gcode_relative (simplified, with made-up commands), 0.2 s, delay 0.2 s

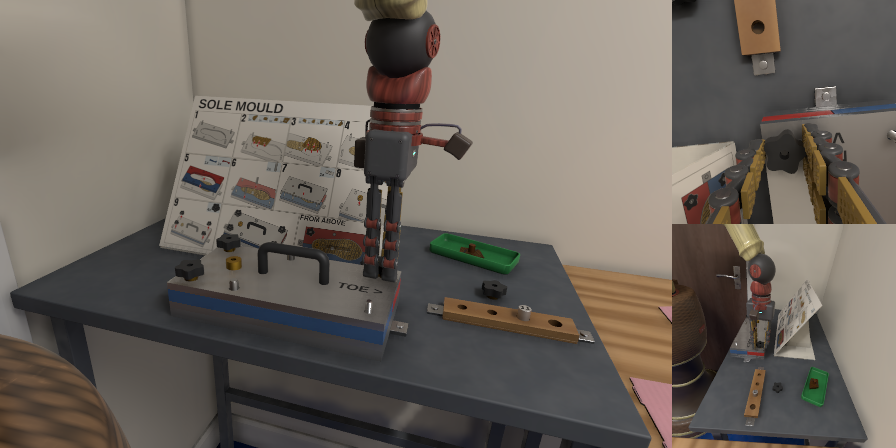R 540 -216 77, 0 0 -100, -99 13 0, 33. Camera 17 -252 320, 92 19 -35, 21 -98 3

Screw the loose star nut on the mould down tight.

G91 G1 X-0.9 Y0.0 Z-0.1 A0.0 B0.1 C-22.4 S23.1
